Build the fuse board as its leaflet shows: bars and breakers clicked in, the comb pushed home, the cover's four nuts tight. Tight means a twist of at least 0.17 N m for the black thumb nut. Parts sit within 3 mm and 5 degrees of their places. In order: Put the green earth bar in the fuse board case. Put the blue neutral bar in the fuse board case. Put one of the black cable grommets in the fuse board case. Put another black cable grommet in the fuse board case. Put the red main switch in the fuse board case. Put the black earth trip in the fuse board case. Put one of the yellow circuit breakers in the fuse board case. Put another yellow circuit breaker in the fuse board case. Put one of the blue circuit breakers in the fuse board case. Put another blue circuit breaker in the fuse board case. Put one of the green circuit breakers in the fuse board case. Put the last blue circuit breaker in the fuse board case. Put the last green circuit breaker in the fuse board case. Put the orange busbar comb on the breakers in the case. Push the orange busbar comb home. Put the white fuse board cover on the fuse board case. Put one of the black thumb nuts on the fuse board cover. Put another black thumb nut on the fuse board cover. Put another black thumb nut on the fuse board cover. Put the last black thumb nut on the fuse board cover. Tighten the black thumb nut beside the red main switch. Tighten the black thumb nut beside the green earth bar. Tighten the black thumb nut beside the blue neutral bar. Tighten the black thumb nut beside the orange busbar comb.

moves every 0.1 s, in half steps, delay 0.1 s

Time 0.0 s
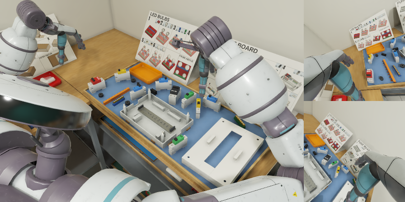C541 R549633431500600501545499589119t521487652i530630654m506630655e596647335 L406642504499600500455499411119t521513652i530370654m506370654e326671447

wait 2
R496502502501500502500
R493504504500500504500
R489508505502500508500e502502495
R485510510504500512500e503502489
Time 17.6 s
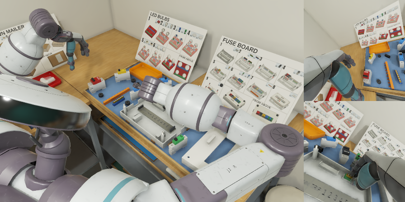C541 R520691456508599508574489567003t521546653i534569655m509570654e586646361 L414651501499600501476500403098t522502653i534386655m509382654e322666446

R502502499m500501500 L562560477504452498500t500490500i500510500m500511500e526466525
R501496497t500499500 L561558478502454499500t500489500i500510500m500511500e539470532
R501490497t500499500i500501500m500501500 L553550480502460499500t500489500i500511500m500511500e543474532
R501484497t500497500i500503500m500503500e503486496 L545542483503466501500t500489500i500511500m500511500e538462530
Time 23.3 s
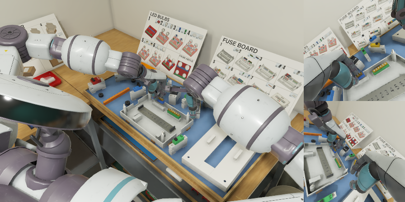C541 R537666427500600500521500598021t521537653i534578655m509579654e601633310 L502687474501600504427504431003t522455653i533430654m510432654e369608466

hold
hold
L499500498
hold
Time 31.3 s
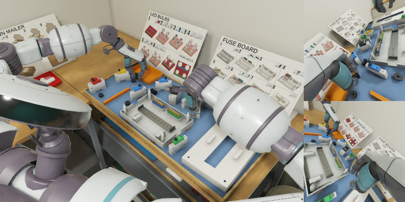C541 R537666427500600500521500598021t521537653i534578655m509579654e601633310 L475681516500600500400500500007t522457653i534428654m509431654e352623464

L499458454498532501500e505494502
L499476428498550501500e505502502
L500492408496566502500
L501498396496574502500
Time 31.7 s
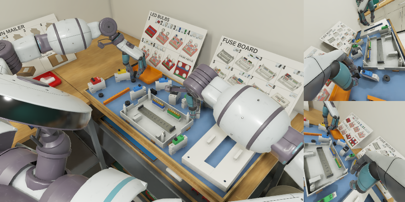C541 R537666427500600500521500598021t521537653i534578655m509579654e601633310 L475674502499600500406499533007t522457653i534428654m509431654e353623464

L500506394497574504500e527512509
L499510402497568504500e532510510
L500524421496554505500e532516510
L499542446496538505500e524522508
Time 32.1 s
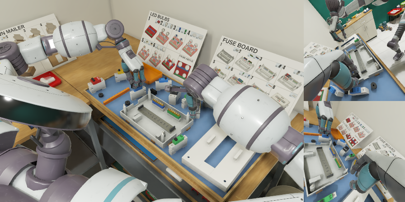C541 R537666427500600500521500598021t521537653i534578655m509579654e601633311 L475677481498600500432498573007t522457653i534428654m509431654e358626466

L500554473496520502500e513522504
L499560489498508501500e505522502
Re499504503 L499552498498502501500
L502532499
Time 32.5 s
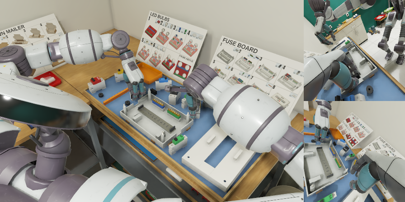C541 R537666427500600501521499598021t521537653i534578655m509579654e601633311 L475688478497600499439499579007t522457653i534428654m509431654e359630467

L502516499
L501502502
Lt501484495i498508497m500508496
hold
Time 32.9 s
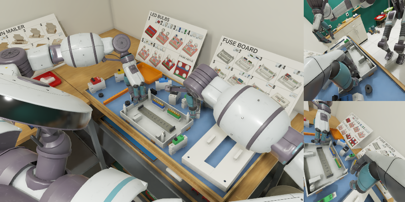C541 R537666427500600501521500598021t521537653i534578655m509579654e601633311 L475690478497600499439499579007t522457653i534428654m509431654e360632467

hold
L500502500500498500500
L499502498502496499500
L499504498
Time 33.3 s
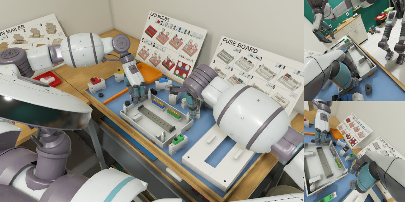C541 R537666427500600500521500598021t521537653i534578655m509579654e601633311 L475690478497600499438499578007t522457653i533429654m509431654e359632467

L500506500
L501512502
L500514500
L500512500
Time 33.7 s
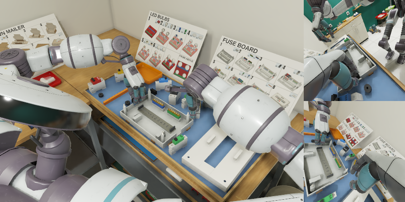C541 R537666427500600500521500598021t521537653i534578655m509579654e601633311 L475692478497600499437499578007t522457653i533429654m509432654e359632467

L500510500
L500510500
hold
hold
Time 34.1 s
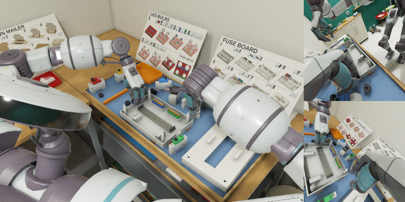C541 R537666427500600500521500598021t521537653i534578655m509579654e601633311 L475694478497600500437499578007t522457653i533429654m509431654e359633467

hold
L500504500
L500510500e503496501
L501516502
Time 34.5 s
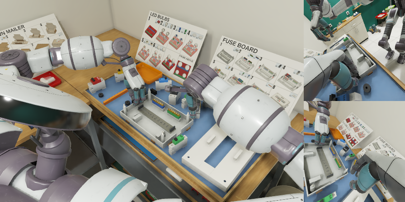C541 R537666427500600500521500598021t521537653i534578655m509579654e601633311 L475695478497600499437499578007t521457653i533429654m509431654e359633467

L501518502
L500520500
L500514500
hold
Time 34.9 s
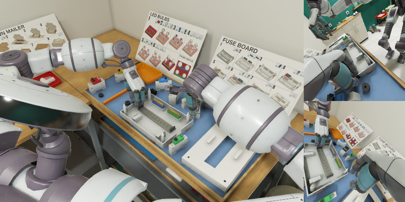C541 R537666427500600501521499598021t521537653i534578655m509579654e601633311 L475697478498600499437499578007t521458653i533429654m510432654e359634467

L501510502
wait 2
Rt500498501i500503501m500499500
Rt499488503i498515503m499492495
Rt500471503i498533503m498478472
